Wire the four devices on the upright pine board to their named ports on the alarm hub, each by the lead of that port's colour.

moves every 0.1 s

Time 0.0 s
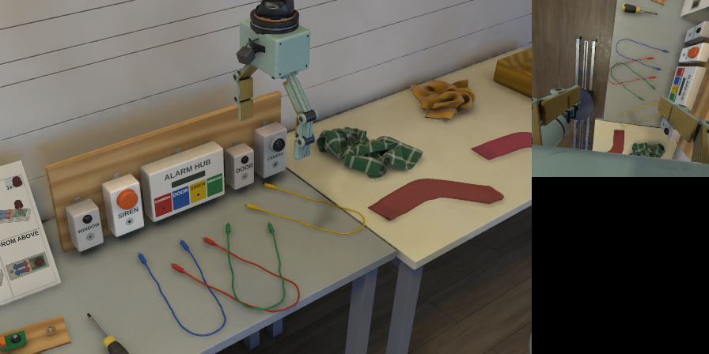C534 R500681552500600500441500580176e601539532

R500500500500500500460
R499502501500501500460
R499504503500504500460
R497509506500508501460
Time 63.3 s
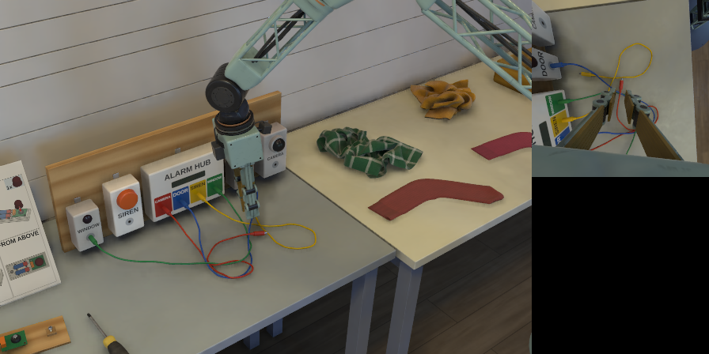C534 R487757596513599505535500406023e554589563

R501499500500501500500
R500500500
hold
hold
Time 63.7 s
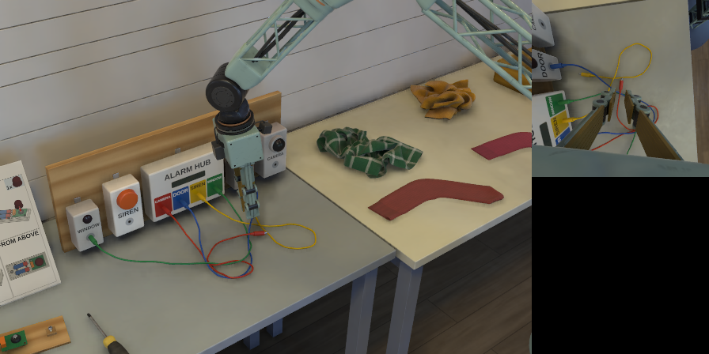C534 R487757596513599505534500406023e554589563

R506503501500499499500
R511508502501500498500
R514519504501500498500
R514528504501500498500
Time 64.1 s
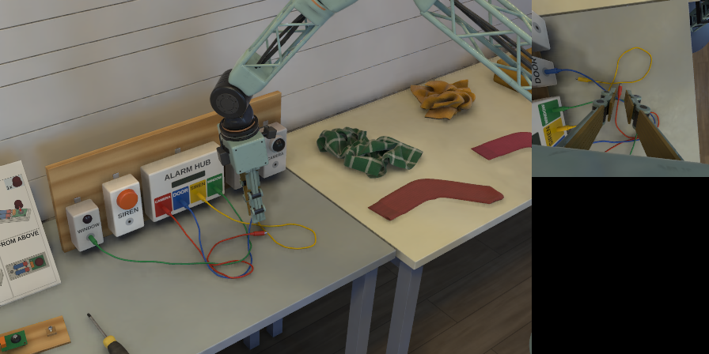C534 R492762597515599506535500406023e553590564

R510534502
R503534500
R500526500
R500518500
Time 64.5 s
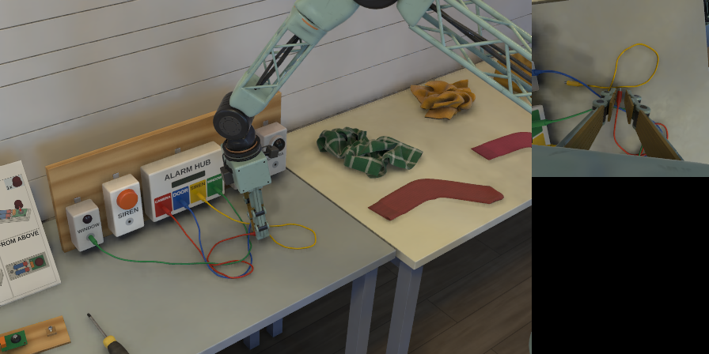C534 R493775598517598506534500406023e549599566

R499507499
R497503499500500500500
R492501498
R489501497
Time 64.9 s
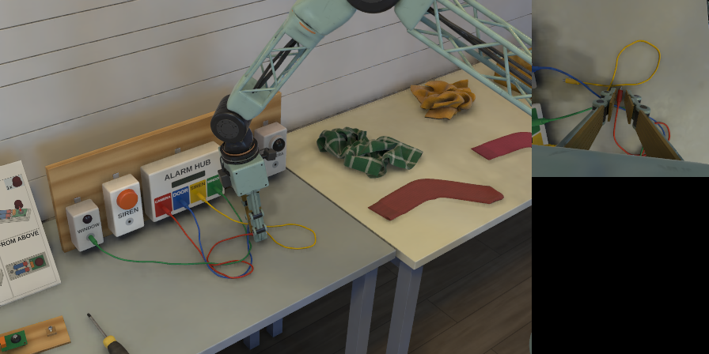C534 R491776597517598506534500406023e547601566

R489501497
R491502498500500500477
R495502499
hold
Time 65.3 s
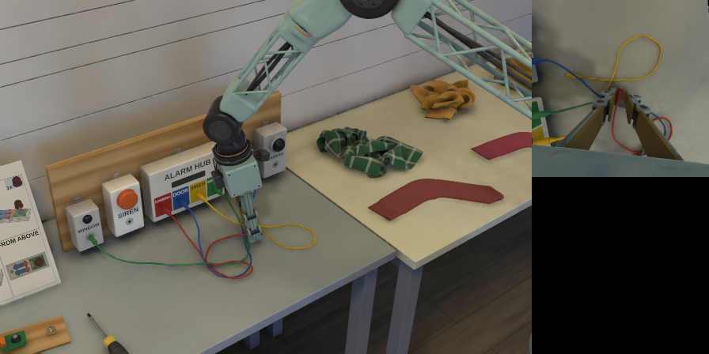C534 R488776596517598506534500406023e546603565

R499502500
hold
hold
hold
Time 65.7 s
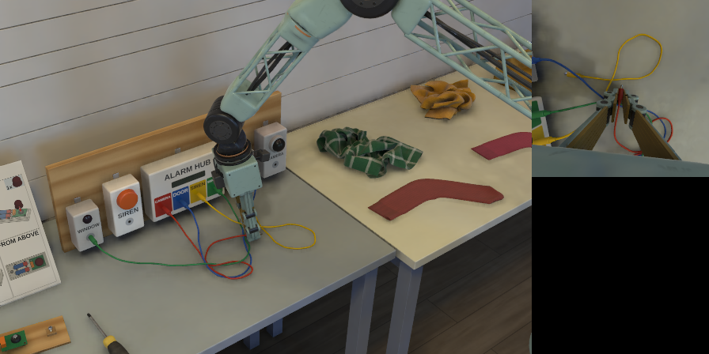C534 R488776596517598506534500406011e546603565

hold
hold
hold
hold
hold
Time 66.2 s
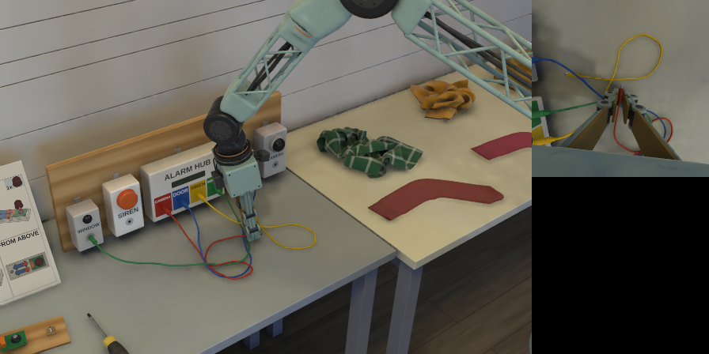C534 R488776596517598506534500406010e546603565

R502496501500498501500
R505491502500495501500
R509484506500491500500
R512482510500487500500
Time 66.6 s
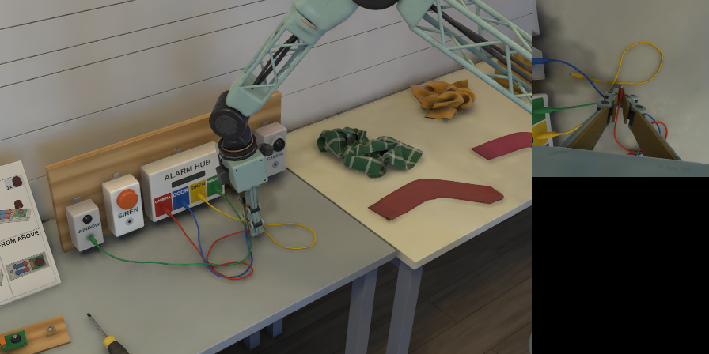C534 R491772598515599508544500410010e548599565

R516487517500484499500
R519494523500483499500
R518501527500483499500
R519501527500483499500
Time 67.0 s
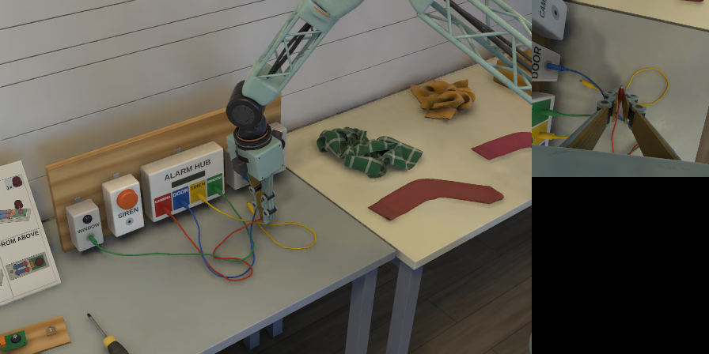C534 R498770607513599510562500422010e553594569

R518499527501482500500
R519499526501482500500
R519500526501482499500
R519501526500482499500
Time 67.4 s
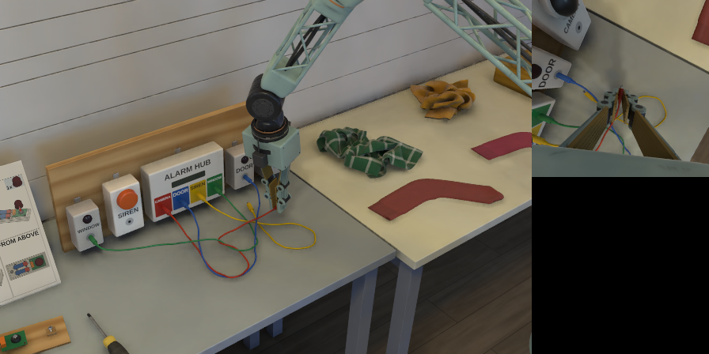C534 R506770619510599514583500444010e559590576

R518502526500482499500
R517504525501484500500
R512510520501487500500
R507515514501490500500
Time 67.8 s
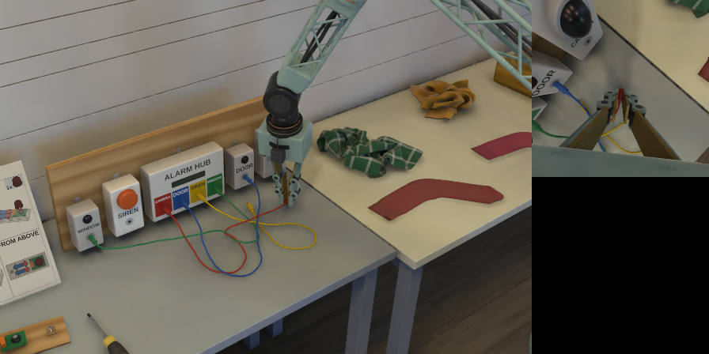C534 R513773629506599515593500464010e563590583

R503514508
R501509503501498500513
R500504500
hold
